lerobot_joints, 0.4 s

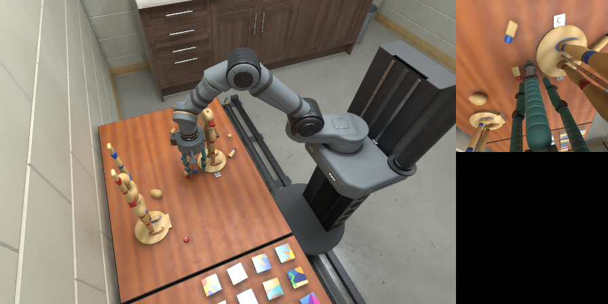R joints 23 -3 41 100 -11 45 28, 571 -190 44, 0 0 -100, -86 -50 0, 54. Torso joints 691. Base. Camera 668 411 920, -23 -56 -79, -93 37 0
{"j1.pos": 22.8, "j2.pos": -3.2, "j3.pos": 41.5, "j4.pos": 100.1, "j5.pos": -11.2, "j6.pos": 44.7, "j7.pos": 28.2, "grip.pos": 42, "t1.pos": 691.0, "forward.pos": 0.0, "left.pos": 0.0, "turn_left.pos": 0.0}

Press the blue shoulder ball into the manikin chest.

{"j1.pos": 22.5, "j2.pos": -2.8, "j3.pos": 44.9, "j4.pos": 101.4, "j5.pos": -9.5, "j6.pos": 38.7, "j7.pos": 29.8, "grip.pos": 25, "t1.pos": 691.0, "forward.pos": 0.0, "left.pos": 0.0, "turn_left.pos": 0.0}
